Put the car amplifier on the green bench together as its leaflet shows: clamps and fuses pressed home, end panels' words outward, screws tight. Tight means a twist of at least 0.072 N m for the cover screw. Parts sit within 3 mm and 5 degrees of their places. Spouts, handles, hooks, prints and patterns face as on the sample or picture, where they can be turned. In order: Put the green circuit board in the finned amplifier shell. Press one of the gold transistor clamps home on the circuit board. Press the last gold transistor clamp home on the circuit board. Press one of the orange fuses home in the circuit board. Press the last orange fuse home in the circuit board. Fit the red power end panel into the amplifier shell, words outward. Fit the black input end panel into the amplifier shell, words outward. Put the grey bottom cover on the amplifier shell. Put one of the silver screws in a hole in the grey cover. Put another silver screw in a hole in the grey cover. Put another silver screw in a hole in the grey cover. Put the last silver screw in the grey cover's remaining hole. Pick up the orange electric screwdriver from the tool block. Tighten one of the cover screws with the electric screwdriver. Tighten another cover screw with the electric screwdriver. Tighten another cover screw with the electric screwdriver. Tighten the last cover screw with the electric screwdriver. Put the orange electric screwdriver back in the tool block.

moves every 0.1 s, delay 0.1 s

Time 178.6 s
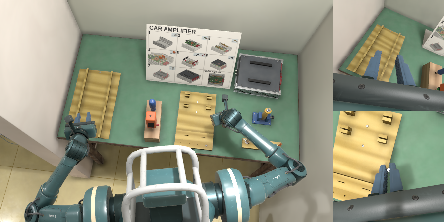C569 R551864380486591539594500533007e610816304 L406816361489557581599500513030e373822265

R535497542500514499500
R536498543500514500500
R535500542501514500500
R534503540501514499500
R531505536500512499500
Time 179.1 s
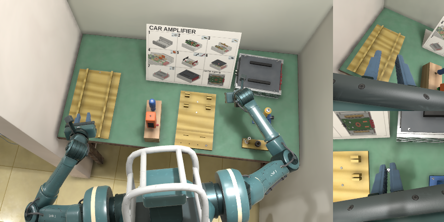C569 R568863401495592540599501510007e604817313 L406816361489557581599500513030e373822265

R524508529500509499500
R518509521501507499500
R511509512501505499500
R505507506
hold
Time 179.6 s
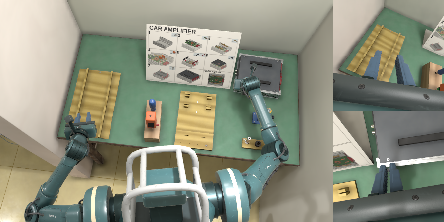C569 R581867418504591540600500491007e596817322 L406816361489557581599500513030e373822265

hold
hold
hold
hold
R500501503
R501502506500500501500
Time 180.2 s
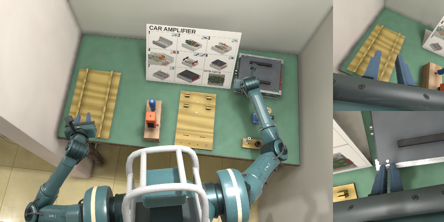C569 R581868419504591541600500490007e596818322 L406816361489557581599500513030e373822265

R501504509
R500505510
R500506507500501500500
R500507503
R501507501
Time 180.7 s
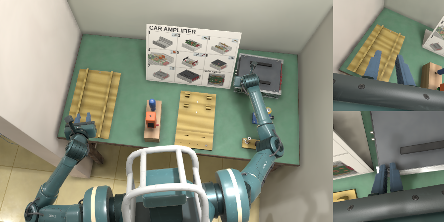C569 R581870423504591540599501489007e592818326 L406816361489557581599500513030e373822265

R500506500
hold
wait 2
R499504500500500500510
R499504500500500500509
hold
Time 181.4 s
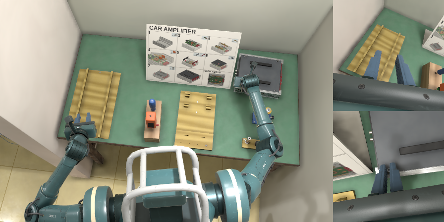C569 R582871423504591541599501489011e592818326 L406816361489557581599500513030e373822265

hold
R500499500
R500496500
R500492499
R500488499
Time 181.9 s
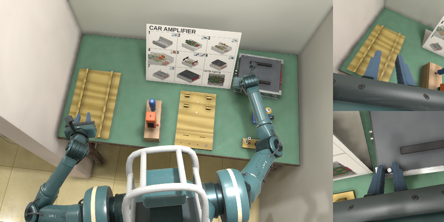C569 R581872423504591541599501489016e592818326 L406816361489557581599500513030e373822265

R497485495500499500500
R492484487500497500500
R485488477500495500504
R479491468500493500500
R474495461500492500500
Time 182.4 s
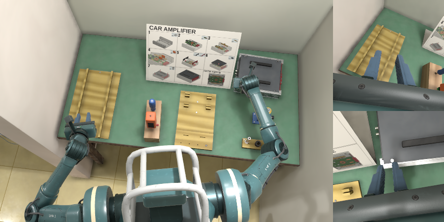C569 R578864417502591541600500493017e597817322 L406816361489557581599500513030e373822265

R472498456500491500500
R470500453499490500500
R470501453499490500500
R469504453499490500500
R469506453500490501500
